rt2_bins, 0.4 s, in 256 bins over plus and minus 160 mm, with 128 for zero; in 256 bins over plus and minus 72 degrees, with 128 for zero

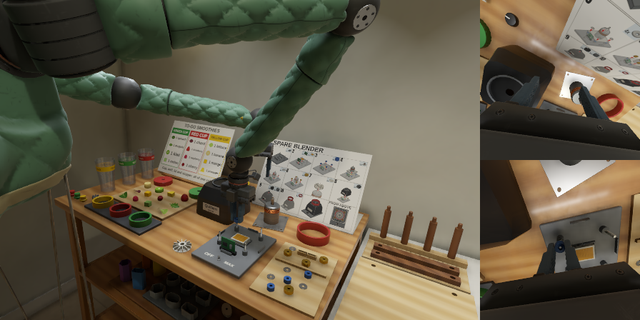R 509 -429 66, 0 0 -100, -31 -95 0, 19. L 717 -447 166, 1 0 -100, -6 -100 0, 78. Base. Camera -314 -654 524, 93 25 -28, 27 -96 3

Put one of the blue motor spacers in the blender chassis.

0 128 128 120 128 128 128 227 128 128 128 128 128 128 74 128 128 128
